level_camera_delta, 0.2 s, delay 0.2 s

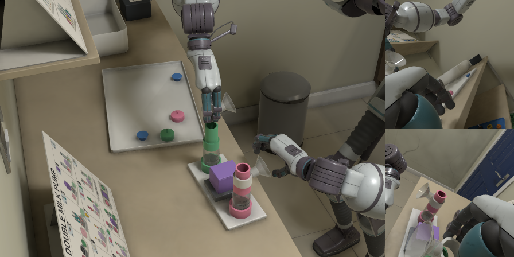R 33 994 1290, 0 100 -2, 8 -2 -100, 39, tips 22 29 153, 34 89 155, 8 88 154. L 208 1172 1273, -37 81 45, 52 58 -63, 62, tips 22 -16 153, 34 -99 155, 9 -100 155. Base. Camera 1213, -1 64 77, 100 1 0

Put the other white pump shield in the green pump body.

R508512487499499500485t502521495i498490498m500489497 L500501500500500500499t500501500i500500500m500500500 B500500500
